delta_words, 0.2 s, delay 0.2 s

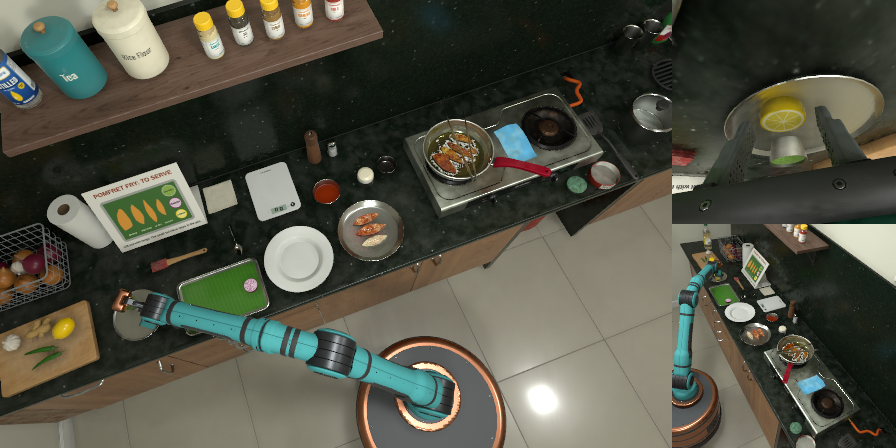R -725 1471 310, -51 85 13, -26 0 -97, 61. Base. Camera 1498, -5 92 39, 100 6 0

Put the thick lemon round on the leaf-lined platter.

R down 3 close 3 B500500500
